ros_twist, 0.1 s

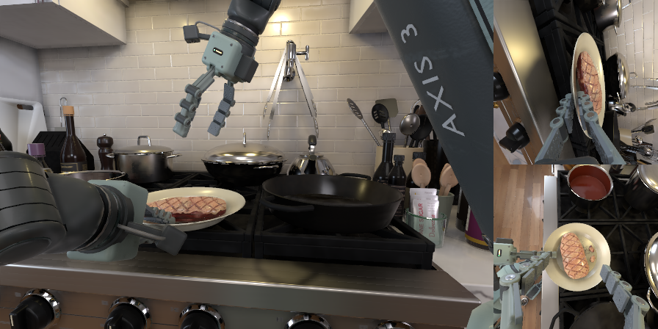R 544 -260 230, 41 24 -88, 51 -86 0, 98. L 524 -178 67, 64 -63 -44, 31 -31 90, 9. Camera 141 -57 227, 78 -61 -14, -62 -79 0

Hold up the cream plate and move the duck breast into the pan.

right_twist: {linear: {x: 0.000, y: 0.000, z: 0.000}, angular: {x: 0.00, y: 0.00, z: 0.00}}
right_gripper: {position: 0.098}
left_twist: {linear: {x: 0.000, y: 0.000, z: 0.000}, angular: {x: 0.00, y: 0.00, z: 0.00}}
left_gripper: {position: 0.000}
